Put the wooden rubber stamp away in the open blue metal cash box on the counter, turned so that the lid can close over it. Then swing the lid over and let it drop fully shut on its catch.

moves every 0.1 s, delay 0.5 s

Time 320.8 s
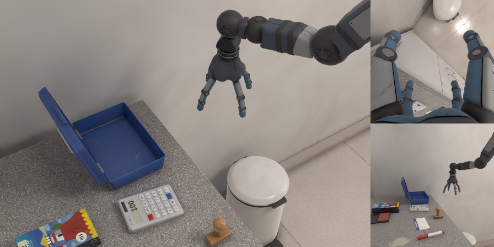C546 R536755528500600500552500415150t500414647i586500647m500586647r414500647e592684493

hold
B501495506
B505483520
B510468537
B514457549
B515454553
B513458548
B509470535
B505486517
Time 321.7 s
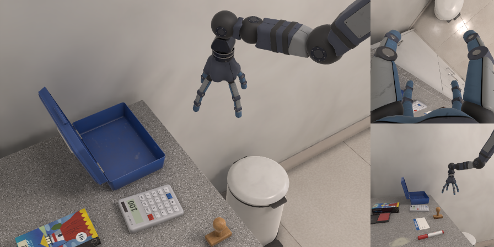C546 R527755527500600500557500418150t500414647i586500647m500586647r414500647e585684496

hold
hold
hold
hold
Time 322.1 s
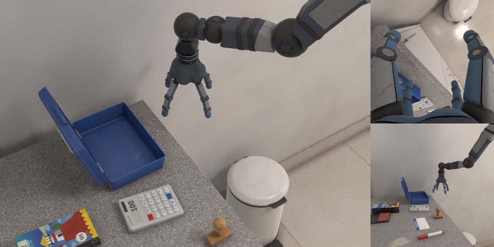C546 R504755525500600500568500427150t500414647i586500647m500586647r414500647e566684502

hold
R501501485501502504500t500501500i499500500m500499500r501500500
R503502469502504508500t500504500i496500500m500496500r504500500
R506503457501506511500t500508500i492500500m500492500r508500500e534518479
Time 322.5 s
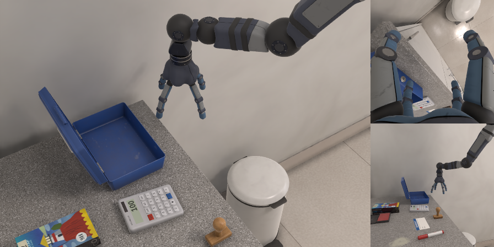C546 R504755524500600500569500427150t500414647i586500647m500586647r414500647e566684501

R504501453500507514500t500510500i490500500m500490500r510500500
R506501450497506514500t500510500i489500500m500490500r511500500
R508500449495506513500t500508500i489500500m500490500r511500500
R509498450493506512500t500506500i489500500m500489500r511500500
